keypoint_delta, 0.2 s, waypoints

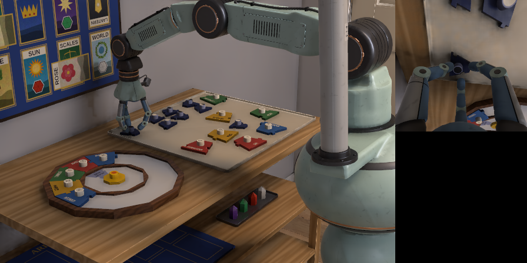R -210 674 1724, 0 100 1, 49 1 -87, 34, tips 0 -25 146, 22 13 147, -22 13 146. Base. Camera 707, 0 37 93, 100 1 0

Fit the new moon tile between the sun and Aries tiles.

R498502504503501494498500502i500500500m500500500 B500500500
